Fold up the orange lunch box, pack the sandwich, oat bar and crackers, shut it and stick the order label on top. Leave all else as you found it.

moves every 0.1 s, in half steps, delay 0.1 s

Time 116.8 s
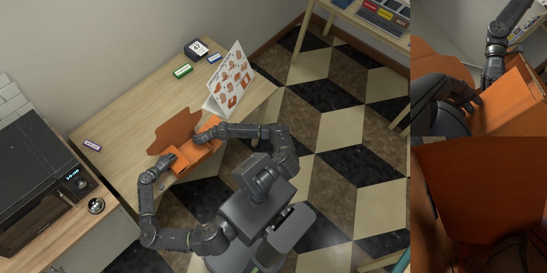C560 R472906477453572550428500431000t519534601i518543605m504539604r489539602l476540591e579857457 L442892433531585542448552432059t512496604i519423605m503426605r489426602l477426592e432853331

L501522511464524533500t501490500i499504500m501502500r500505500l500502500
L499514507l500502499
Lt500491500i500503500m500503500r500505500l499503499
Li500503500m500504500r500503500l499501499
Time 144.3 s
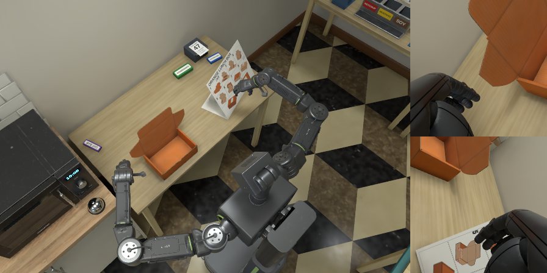C560 R536851516499598520400499499056t513505605i518574606m503574605r490574602l477576591e613817459 L399850403500600500535500406077t512506604i517416606m503416605r489415602l477416588e421810307

hold
hold
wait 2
R501498496 L500500494
L501500493
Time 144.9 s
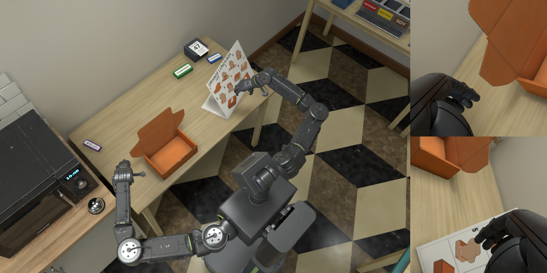C560 R536851516500598520400500500056t513505605i518574606m503574605r490574602l477576591e613817459 L399850403500600500535500406077t512506604i517416606m503416605r489415602l477416588e421810307

hold
hold
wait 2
R500496497 L500498497
R500488497e499486502 L500488497e500486503
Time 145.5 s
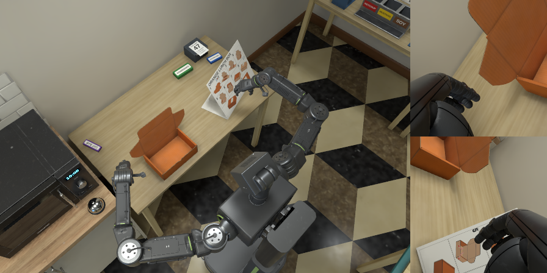C560 R536851516500598520400500500056t513505605i518574606m503574605r490574602l477576591e613817459 L399850402500600500535500406077t512506604i517416606m503416605r489415602l477416588e421810306

R501472496e499472502 L500474497e500472503
R503456497e499456502 L501456498e499456504
R503440497e499448502 L501440498e499446504
R501432498e496444502 L501432498e499440504
